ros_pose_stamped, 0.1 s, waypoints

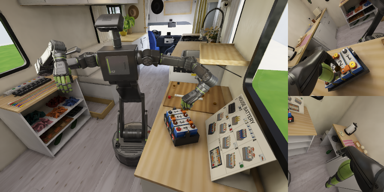R 381 -210 382, 0 -1 -100, 92 39 0, 96, tips 15 -12 123, 21 106 124, 4 106 125, -13 107 122, -28 104 102. L 338 474 172, 0 0 -100, -22 97 0, 9, tips 15 -30 124, 16 -63 126, 6 -45 63, -10 -43 56, -22 -42 51. Base. Camera 1005 281 726, -82 -10 -56, -7 100 -7
right_pose: {position: {x: 0.3806, y: -0.2098, z: 0.3820}, orientation: {x: 0.552, y: 0.834, z: -0.003, w: 0.004}}
right_gripper: {position: 0.0960}
right_thumb: {thumb_x: 0.0150, thumb_y: -0.0121, thumb_z: 0.1231}
right_index: {index_x: 0.0211, index_y: 0.1057, index_z: 0.1242}
right_middle: {middle_x: 0.0040, middle_y: 0.1063, middle_z: 0.1253}
right_ring: {ring_x: -0.0125, ring_y: 0.1067, ring_z: 0.1216}
right_little: {little_x: -0.0281, little_y: 0.1044, little_z: 0.1022}
left_pose: {position: {x: 0.3385, y: 0.4744, z: 0.1723}, orientation: {x: -0.113, y: 0.994, z: -0.002, w: 0.002}}
left_gripper: {position: 0.0090}
left_thumb: {thumb_x: 0.0152, thumb_y: -0.0297, thumb_z: 0.1243}
left_index: {index_x: 0.0155, index_y: -0.0626, index_z: 0.1256}
left_middle: {middle_x: 0.0062, middle_y: -0.0449, middle_z: 0.0630}
left_ring: {ring_x: -0.0098, ring_y: -0.0425, ring_z: 0.0561}
left_little: {little_x: -0.0221, little_y: -0.0417, little_z: 0.0506}
base: {forward: 0.0000, left: 0.0000, turn_left: 0.000}

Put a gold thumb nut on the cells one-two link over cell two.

right_pose: {position: {x: 0.3811, y: -0.2098, z: 0.3817}, orientation: {x: 0.552, y: 0.834, z: -0.002, w: 0.003}}
right_thumb: {thumb_x: 0.0149, thumb_y: -0.0120, thumb_z: 0.1231}
left_pose: {position: {x: 0.3407, y: 0.4732, z: 0.1577}, orientation: {x: -0.113, y: 0.994, z: -0.002, w: 0.002}}
left_gripper: {position: 0.0000}
left_thumb: {thumb_x: 0.0162, thumb_y: -0.0440, thumb_z: 0.1204}
left_index: {index_x: 0.0176, index_y: -0.0485, index_z: 0.1213}
left_middle: {middle_x: 0.0061, middle_y: -0.0439, middle_z: 0.0642}
left_ring: {ring_x: -0.0099, ring_y: -0.0427, ring_z: 0.0560}
left_little: {little_x: -0.0214, little_y: -0.0408, little_z: 0.0512}
base: {forward: -0.0001, left: 0.0002, turn_left: 0.000}
